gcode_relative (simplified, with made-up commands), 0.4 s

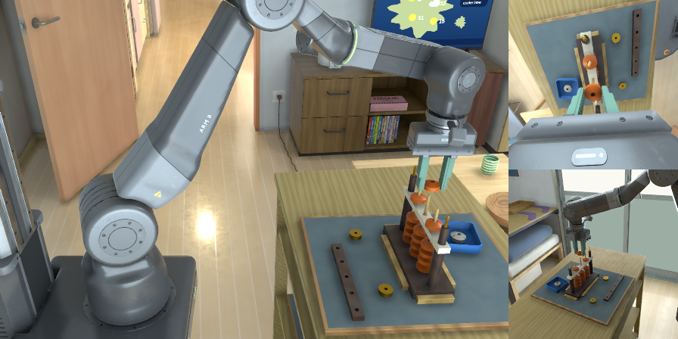R 638 148 1015, 0 1 -100, -100 2 0, 32. Base. Camera 285 -685 1534, 1 86 -51, 100 -1 0

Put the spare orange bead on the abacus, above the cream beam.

G91 G1 X0.4 Y-0.4 Z-6.3 A-0.1 B0.4 C2.7 S28.7
